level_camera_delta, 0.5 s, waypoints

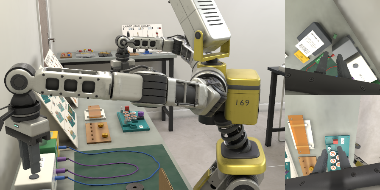R -100 435 1712, 0 100 0, 93 0 36, 27. L -264 385 756, 1 100 0, -76 0 65, 23. Base. Camera 1413, 0 28 96, 100 1 0

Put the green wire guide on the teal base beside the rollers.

R465450526500438500500 L477593485500519501500 B500500500
